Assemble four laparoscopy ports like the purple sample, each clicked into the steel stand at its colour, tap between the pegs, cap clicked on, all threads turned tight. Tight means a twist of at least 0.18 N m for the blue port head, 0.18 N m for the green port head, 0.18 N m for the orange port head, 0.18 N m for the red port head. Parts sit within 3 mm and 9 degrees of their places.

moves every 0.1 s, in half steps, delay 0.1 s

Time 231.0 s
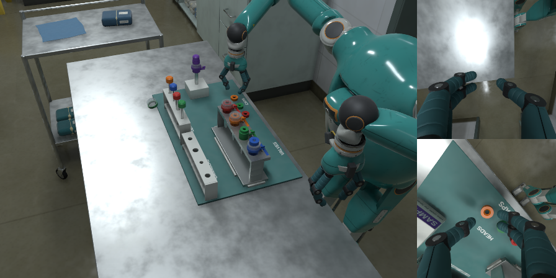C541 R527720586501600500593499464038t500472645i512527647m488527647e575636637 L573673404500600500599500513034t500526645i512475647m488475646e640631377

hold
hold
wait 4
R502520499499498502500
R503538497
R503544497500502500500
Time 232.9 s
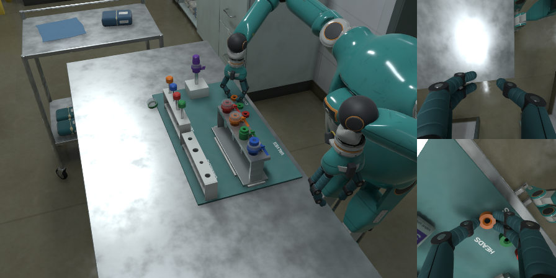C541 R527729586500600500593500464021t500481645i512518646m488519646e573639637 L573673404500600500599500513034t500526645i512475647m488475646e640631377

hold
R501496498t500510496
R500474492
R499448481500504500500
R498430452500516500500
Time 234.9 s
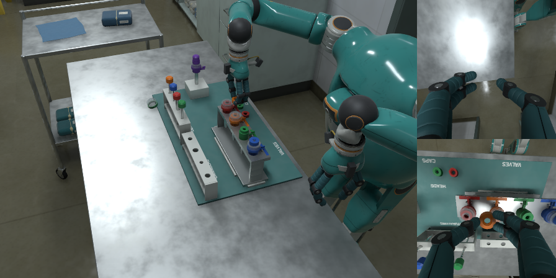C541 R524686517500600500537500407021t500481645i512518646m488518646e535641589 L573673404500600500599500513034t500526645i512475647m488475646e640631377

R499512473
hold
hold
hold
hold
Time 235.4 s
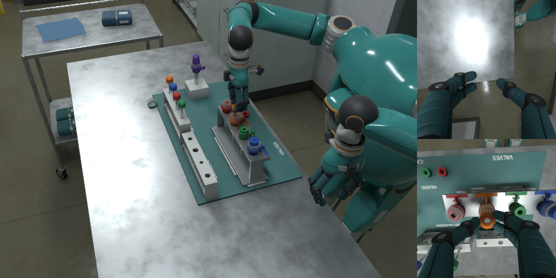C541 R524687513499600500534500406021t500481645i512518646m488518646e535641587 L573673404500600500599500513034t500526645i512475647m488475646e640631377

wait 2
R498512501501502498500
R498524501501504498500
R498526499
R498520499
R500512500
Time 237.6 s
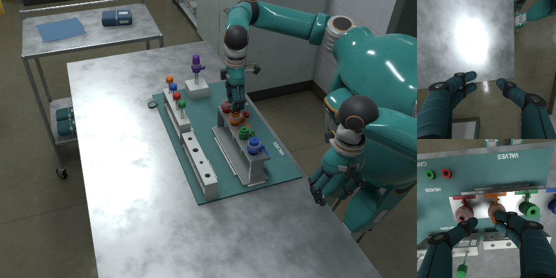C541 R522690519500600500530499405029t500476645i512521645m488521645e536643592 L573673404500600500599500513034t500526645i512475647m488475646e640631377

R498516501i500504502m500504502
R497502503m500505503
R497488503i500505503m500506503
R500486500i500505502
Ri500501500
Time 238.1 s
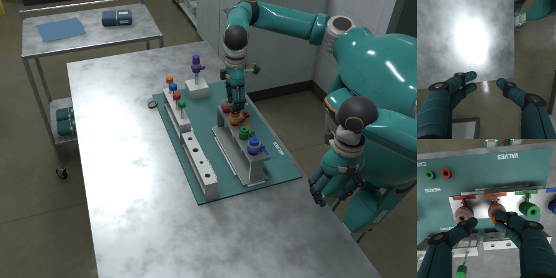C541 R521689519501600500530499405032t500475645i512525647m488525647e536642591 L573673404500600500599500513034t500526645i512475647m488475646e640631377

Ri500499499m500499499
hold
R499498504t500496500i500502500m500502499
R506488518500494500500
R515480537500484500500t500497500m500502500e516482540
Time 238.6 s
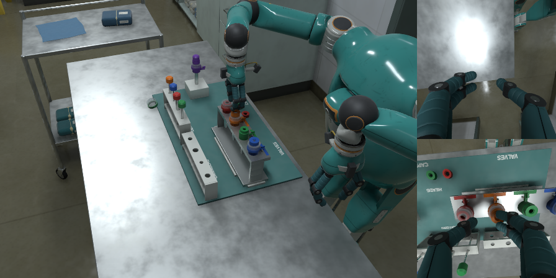C541 R522688519501600500530500405035t500474645i512525647m488526647e536641593 L573673404500600500599500513034t500526645i512475647m488475646e640631377

R522488558500476500500
R525504569500474500500
R522516559500478500500
R515520543500482500500
R515534543501482498500
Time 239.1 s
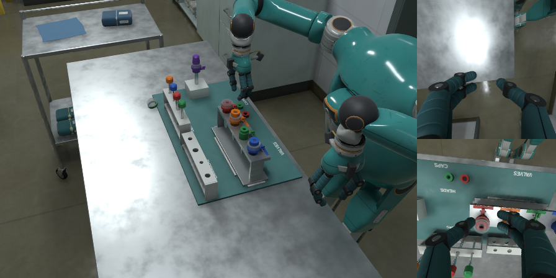C541 R527688534500600500549500413038t500472645i512526647m488527646e543640608 L573673404500600500599500513034t500526645i512475647m488475646e640631377

R520544549501480498500
R517542544500484500500
R512532532500488500500
R512542532502486501500
R515560543502482501500
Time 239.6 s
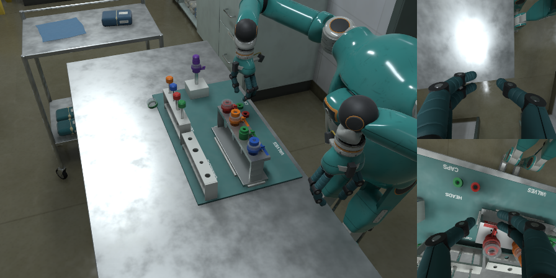C541 R531698545501600500561499421038t500472645i512526647m488527646e550643618 L573673404500600500599500513034t500526645i512475647m488475646e640631377

R520578557500478500500
R523584562500476500500
R518574548500482500500
R511556528500488500500
R505530512
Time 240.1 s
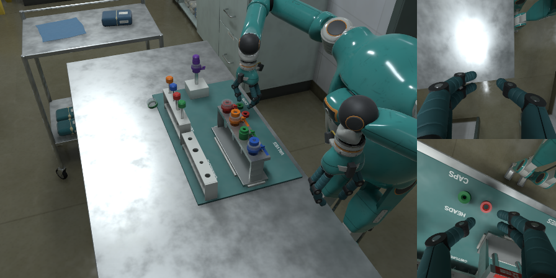C541 R536717558501600500574500433038t500472645i512526647m488527646e559646628 L573673404500600500599500513034t500526645i512475647m488475646e640631377

hold
hold
hold
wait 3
R501520498
R501538496
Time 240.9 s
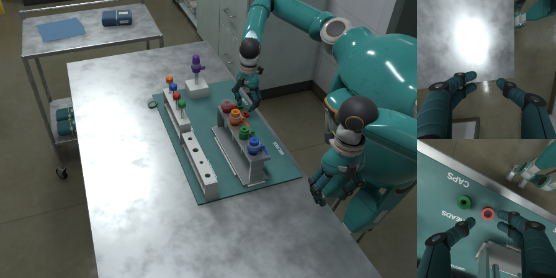C541 R537720559500600500575500434038t500472645i512526647m488527646e559647628 L573673404500600500599500513034t500526645i512475647m488475646e640631377

R501544496498504501500
R501536498t500504500i500496500m500496500
R502522501t500511500i500489500m500489500
R500508500500496500500t500503500i500497500m500498500
Rt500501500i500497500m500498500
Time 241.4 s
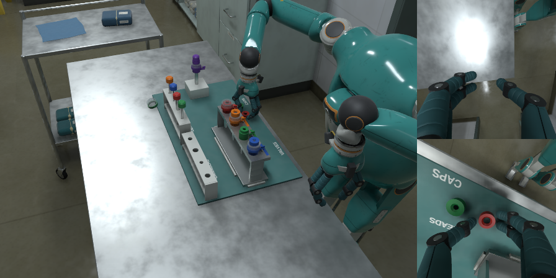C541 R537729558500600499574500433027t500478645i512522647m488521647e558651628 L573673404500600500599500513034t500526645i512475647m488475646e640631377

Rt500501500m500498500
Rt500507499i500494499m500494499
Rt500511497i500491498m500491498
Rt500512496i500490497m500490497
hold
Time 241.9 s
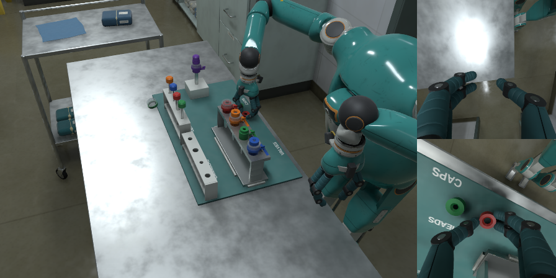C541 R537729558500600499575500434023t500480645i512520647m488519647e558651628 L573673404500600500599500513034t500526645i512475647m488475646e640631377

Rt500511496i500490497m500490497
hold
R500496500
R498474499e501480498
R495444495500502500500
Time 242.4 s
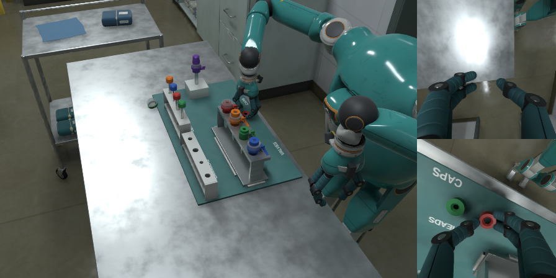C541 R537728558500600499575500434022t500480645i512519646m488519646e558649628 L573673404500600500599500513034t500526645i512475647m488475646e640631377

R487418480500510500500
R478400467500518500500
R473394460501522498500
R470394459501524498500
R466400456500526500500
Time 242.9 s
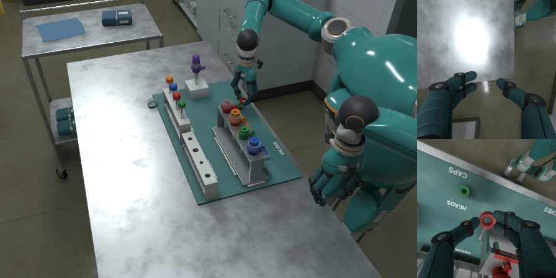C541 R532703551500600500565500424022t500480645i512519646m488519646e553642622 L573673404500600500599500513034t500526645i512475647m488475646e640631377

R467412454500526500500
R471440459500522500500e469482454
R474466464500518500500
R471486459500522500500
R465496452500526500500
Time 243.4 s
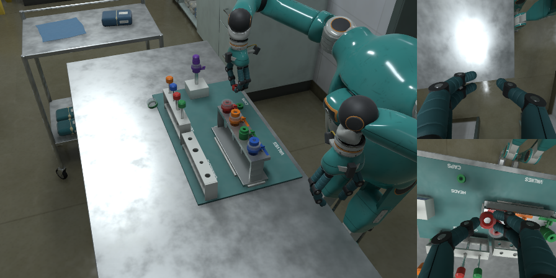C541 R524686540500600500548500412022t500480645i512519646m488519646e545639610 L573673404500600500599500513034t500526645i512475647m488475646e640631377

R467506454500524500500
R474512464500520500500
R485510479499512502500
hold
hold
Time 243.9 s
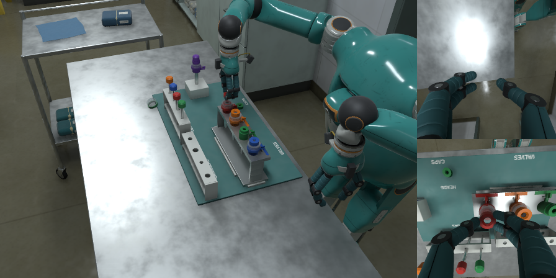C541 R517688531500600500532500405022t500480645i512519646m488519646e540641601 L573673404500600500599500513034t500526645i512475647m488475646e640631377

hold
hold
hold
hold
R499512502501500498500
R499522502
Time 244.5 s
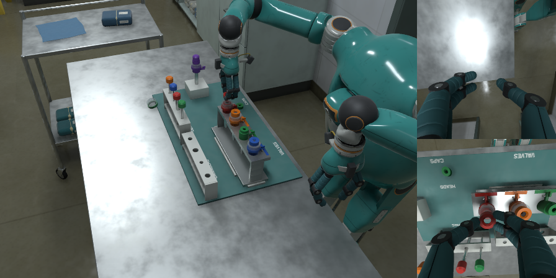C541 R517689531500600500532500405022t500480645i512519646m488519646e540641602 L573673404500600500599500513034t500526645i512475647m488475646e640631377

R500526500
R500520500
R500512500
hold
hold
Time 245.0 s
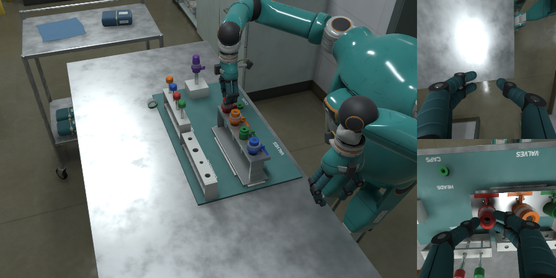C541 R517693531500600500532500405022t500480645i512519646m488519646e540643602 L573673404500600500599500513034t500526645i512475647m488475646e640631377

R500502500500502500500t500506499i500496499m500495499
R500500500500504500500t500501500i500500501m500499500
R500500500500504500500t500499500i500502500m500502500
R500498500t500498500i500503500m500503500
R500486500t500497499i500503499m500503499
R499472504m500502500
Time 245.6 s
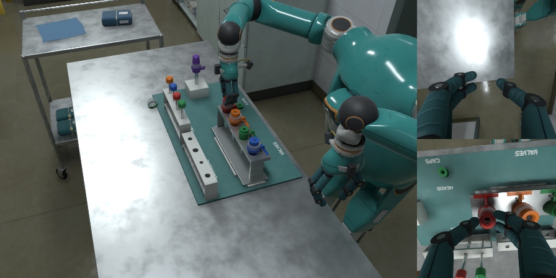C541 R517692531500600500530500405027t500478646i512522647m488521647e540643602 L573673404500600500599500513034t500526645i512475647m488475646e640631377

R494476521t500499500m500502500
R490492537t500499500i500501500
R492506529
R496514509
R498520499
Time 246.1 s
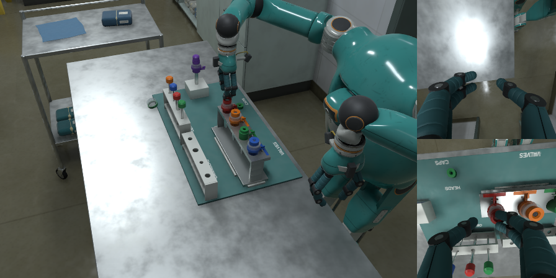C541 R516689537500600500530500405031t500476645i512523646m488523647e542642606 L573673404500600500599500513034t500526645i512475647m488475646e640631377

R500524500
Rm500502501
R499518504i500503502m500503502
R499504504m500504502
R499488504i500504503m500505503
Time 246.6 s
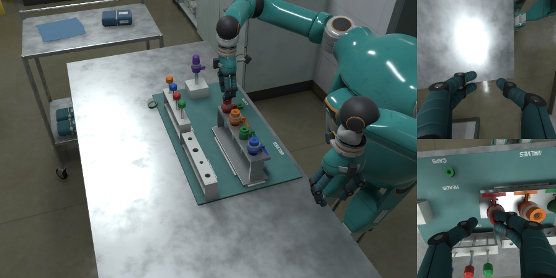C541 R516690536500600498530498405029t500476645i512521645m488521645e542642606 L573673403500600500599500513034t500526645i512475647m488475646e640631377

R499488502i500504502
Ri500502501m500501501
Ri500499499m500499499
Rm500498499
R500496500
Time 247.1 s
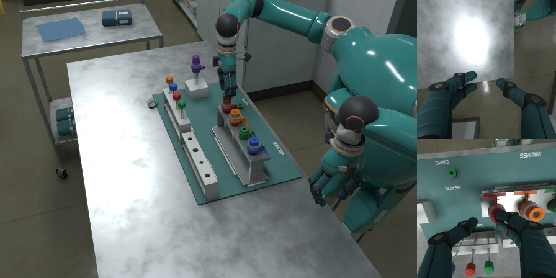C541 R516689537500600500530500405032t500476645i512524647m488525647e542641606 L573673404500600500599500513034t500526645i512475647m488475646e640631377

R500480506
R502460515
R506446533
R508444548
R509452546
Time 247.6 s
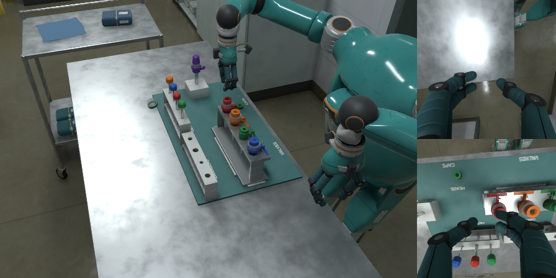C541 R517680542500600500530500405031t500476645i512524646m488524647e546637610 L573673403500600500599500513034t500526645i512475647m488475646e640631377

R506464533
R504482518
hold
hold
hold
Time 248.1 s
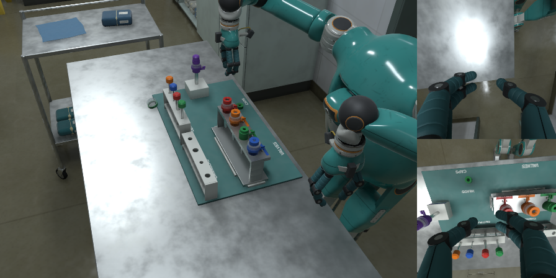C541 R518673548500600500530500405031t500476645i512524646m488524647e548635613 L573673404500600500599500513034t500526645i512475647m488475646e640631377

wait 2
B503497500
B507491500
B512483500
B517477500
R495502505 B522472500
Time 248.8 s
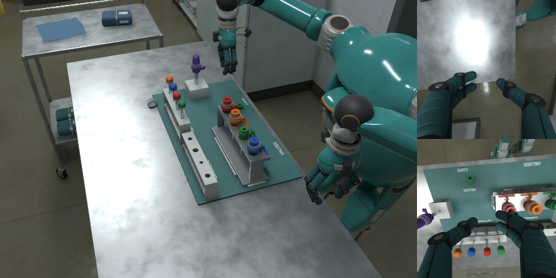C541 R513673551500600500530500405031t500476645i512524646m488524647e542635618 L569673407500600500599500513034t500526645i512475647m488475646e634631382

B524469500
B526466500
R500500500 B527465500
B527466500
B525468500
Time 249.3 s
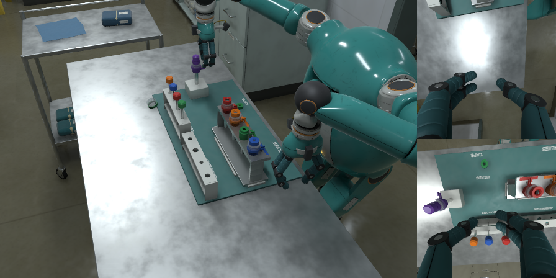C541 R494673564500600500530500405031t500476645i512524646m488524647e523635630 L550673420500600500599500513034t500526645i512475647m488475646e615631394

B523470500
B519475500
B515480500
B510487500
B505493500
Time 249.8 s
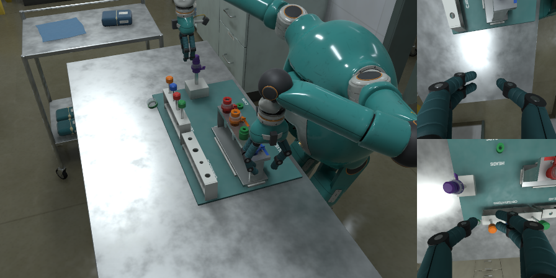C541 R480673574501600500530499405031t500476645i512524646m488524647e510635639 L535673430500600500599500513034t500526645i512475647m488475646e602631403

hold
hold
hold
hold
hold
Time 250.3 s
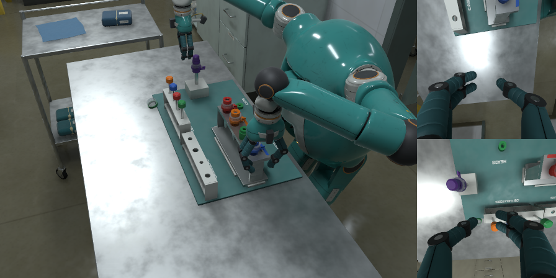C541 R479673574500600500530500405031t500476645i512524646m488524647e510635639 L535673430500600500599500513034t500526645i512475647m488475646e602631404

hold
hold
R471512501501500496500t500494501i500505501m500505500
R437526504503498490500t500491501i500508501m500508500
R410540505506498485500i500507500e465518452
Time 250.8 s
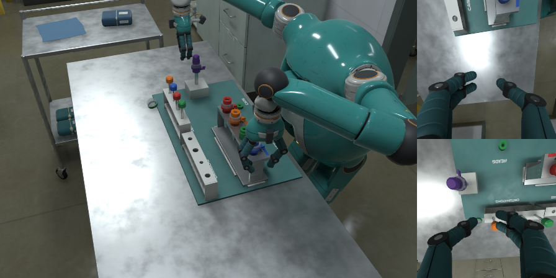C541 R475675574502600500530500405036t500473645i512526647m488526647e507637637 L535673430500600500599500513034t500526645i512475647m488475646e602631404

R396544503506498485500t500496500e461510436
R406542502506498487500e465510435
R429538504504498491500i500501500
R454536502
R468540502502500499500
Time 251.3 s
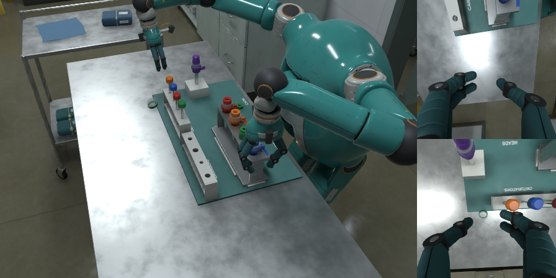C541 R453686575515599505532500405048t500467646i512531647m488532647e499641622 L534673430500600500599500513034t500526645i512475647m488475646e602631404

R470564503501500496500
R467592501501500496500
R463610500501500496500
R463610500503498497500
R473590501503498497500
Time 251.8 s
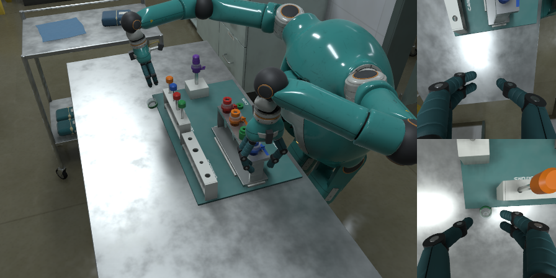C541 R444708576519598506532499405048t500467646i512532647m488532647e495652612 L534673430500600500599500513034t500526645i512475647m488475646e602631404

R485564500
R494532500
R498512501
hold
hold
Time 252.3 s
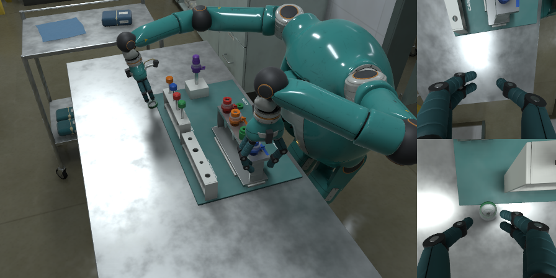C541 R441719576520598507533500406048t500467646i512532647m488532647e494657609 L535673430500600500599500513034t500526645i512475647m488475646e602631404

hold
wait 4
R501498498
hold
R501500498
hold
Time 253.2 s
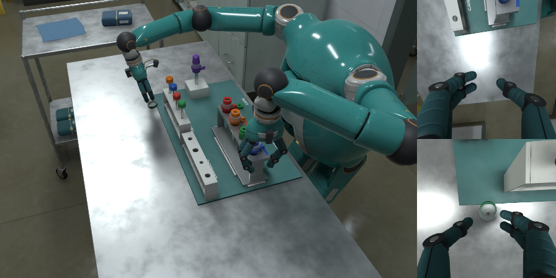C541 R441719576520598507533500406048t500467646i512532647m488532647e494656609 L534673430500600500599500513034t500526645i512475647m488475646e602631404

hold
R506518500501500496500
R515534500503500495500
R515542500505502497500
R510534503502504499500t500505500i500496500m500495500
R506520502500502500500m500496500
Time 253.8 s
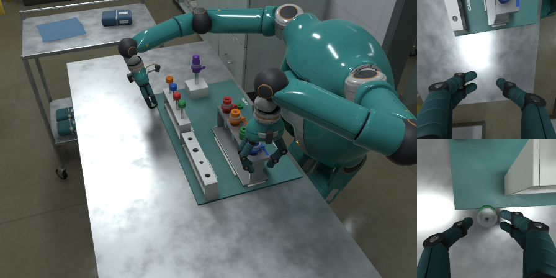C541 R444726576523597509532502405048t500467646i512531647m488532647e494660609 L534673430500600500599500513034t500526645i512475647m488475646e602631404

R502508501498498499500t500505499i500496499m500496499
Rt500503500i500497500m500496500
R500500500500498500500t500505500i500495500m500495500
Rm500495500
Rt500501500i500495500m500495500
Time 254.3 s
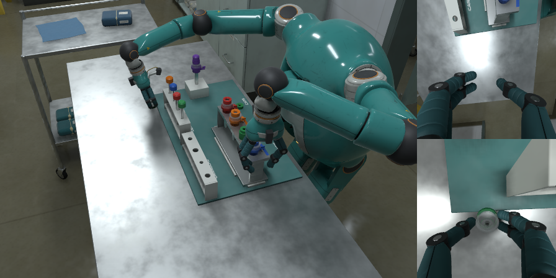C541 R444728576523597509533501406035t500474646i512526647m488525647e495661609 L534673430500600500599500513034t500526645i512475647m488475646e602631404

Rt500504499i500498499m500497499
Rt500509497i500495498m500494498
Rt500514495i500492497m500492497
Rt500513496i500492498
R500496500i500491498m500490497
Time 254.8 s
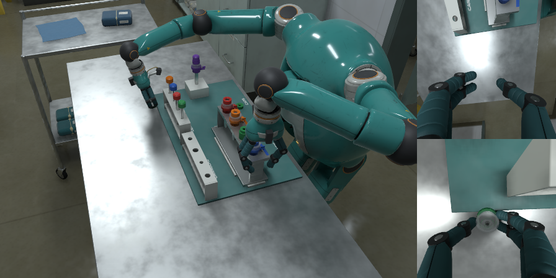C541 R444728576523597509533501406032t500476645i512524646m488524646e495661609 L534673430500600500599500513034t500526645i512475647m488475646e602631404

R501472498
R503444497500496500500
R508414494496486499500
R513394491494476498500
R514384487492470498500
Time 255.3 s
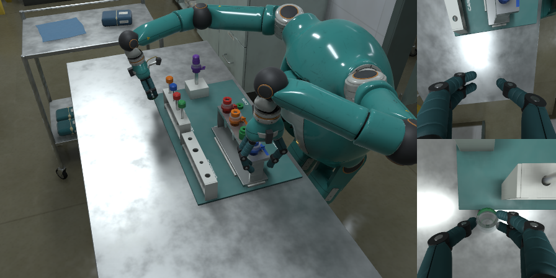C541 R446710575522597509542499409032t500476645i512524646m488524646e495652612 L534673430500600500599500513034t500526645i512475647m488475646e602631404

R517384484492466498500e504438501
R525388478490454497500e506426500
R530398471486442496500e511422497
R535428468485434494500e513440499
R533454467485432496500
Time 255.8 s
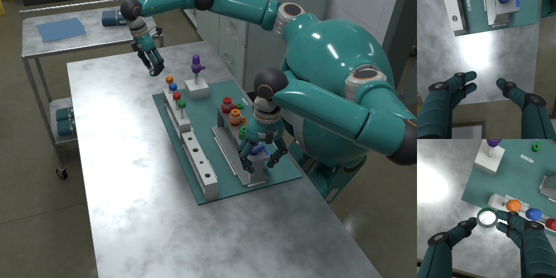C541 R452683568520598508578489438032t500476645i512524646m488524646e497634612 L535673430500600500599500513034t500526645i512475647m488475646e602631404

R527480476488446497500
R519488484492462498500
R519496482492462498500
R525498476490452497500e502486499
R533496467486432496500e504484499
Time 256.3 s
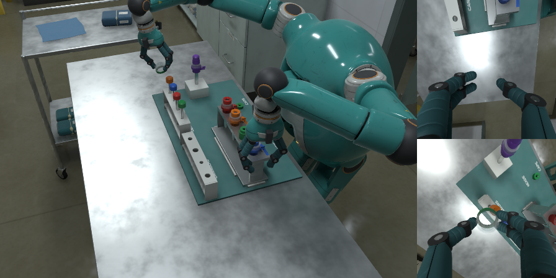C541 R459680562519598508596483480032t500476645i512524646m488524646e498632613 L534673430500600500599500513034t500526645i512475647m488475646e602631404

R542494459483416495500e502490499
R547498456483408495500e499502498
R544498458484410498500
R536496466486428498500
R527498476490448497500
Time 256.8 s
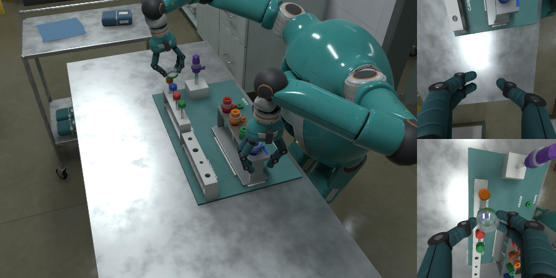C541 R470679552516598507582483555032t500476645i512524646m488524646e498631612 L534673430500600500599500513034t500526645i512475647m488475646e602631404

R519500482492462498500
R517500482492464498500
R527502476492448498500
R538502467488428499500
R544502458486412498500
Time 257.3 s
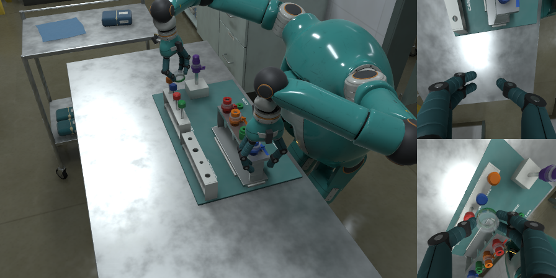C541 R477679545514599507546488588032t500476645i512524646m488524646e497633610 L534673430500600500599500513034t500526645i512475647m488475646e602631404

R547502455486402498500
R550502453488398499500
R552502452488396499500e494504467
R552502452488398499500e497498466
R552502454488398499500e499488471
